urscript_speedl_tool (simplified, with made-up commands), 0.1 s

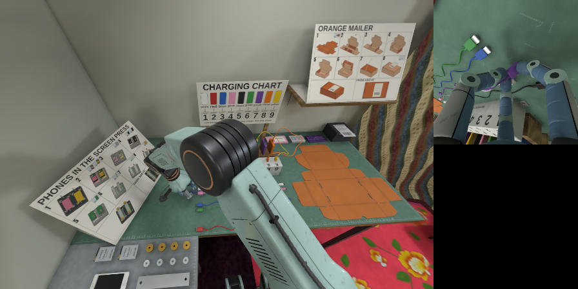R -119 653 339, 33 94 -2, -41 16 90, 12, tips 0 -7 146, 22 14 148, -7 5 146. Base. Camera 695, 0 71 71, 100 0 0

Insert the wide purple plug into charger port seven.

speedl(in_tool([-0.014, -0.006, -0.006, 0.47, -0.77, -0.02]), a=5)
rq_move(255)
set_thumb([0.000, 0.000, 0.000])
set_index([0.000, 0.000, 0.000])
set_middle([0.000, 0.000, 0.000])
set_base([0.000, 0.000, 0.00])
